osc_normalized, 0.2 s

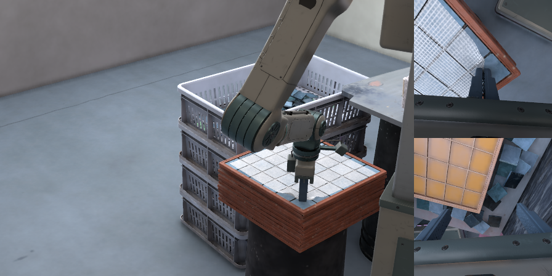R 684 -465 176, 0 0 -100, 0 -100 0, 110. L 243 359 -4, 3 1 -100, -95 -32 -3, 2. Camera -1215 -130 947, 79 41 -46, 47 -88 0

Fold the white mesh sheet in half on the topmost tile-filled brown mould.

[0.000, 0.000, 0.000, 0.000, 0.000, 0.000, -1.00, -0.019, -0.015, 0.099, -0.008, 0.021, 0.052, 0.95]
